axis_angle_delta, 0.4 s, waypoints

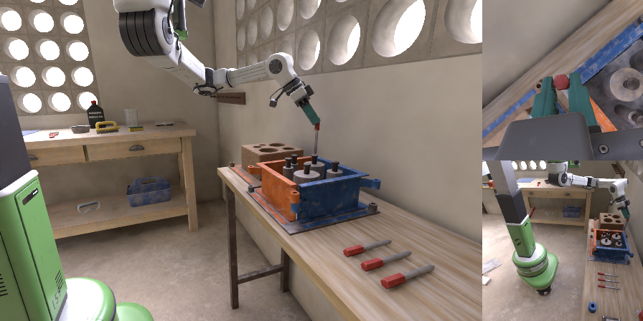R 846 -40 238, 49 -29 -82, -51 -86 0, 17. Base. Camera 304 -742 335, 34 90 -27, 93 -36 -3

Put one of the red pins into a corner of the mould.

position: -0.1 -0.1 -3.3; rotation: 0.44 -0.89 0.06 0.4; gripper: 0.0
base: 0.0 0.0 0.0
